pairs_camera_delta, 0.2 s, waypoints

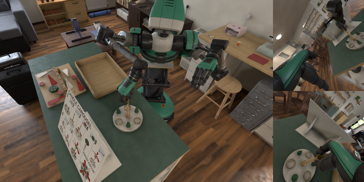R -54 56 818, -2 67 74, -77 46 -44, 5, tips 15 34 124, 24 55 125, 6 52 124, -10 42 56, -22 42 51. L 318 -42 755, -11 92 39, 69 -21 69, 96, tips 15 12 123, 21 -106 124, 4 -106 125, -13 -107 122, -28 -104 102. Base. Camera 834, 2 -67 -74

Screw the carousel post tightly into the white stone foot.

R: position x=+0 y=-1 z=-2 rotation rx=-0.2 ry=+17.1 rz=+19.6 grip=-5 thumb thumb_x=+2 thumb_y=+16 thumb_z=-6 index index_x=-3 index_y=-11 index_z=-5 middle middle_x=+0 middle_y=-7 middle_z=-4 ring ring_x=+0 ring_y=+0 ring_z=+0 little little_x=+1 little_y=+0 little_z=+0 | L: position x=+0 y=+0 z=+0 index index_x=+0 index_y=+0 index_z=+0 middle middle_x=+0 middle_y=+0 middle_z=+0 | base forward=+0 left=+0 turn_left=+0.0
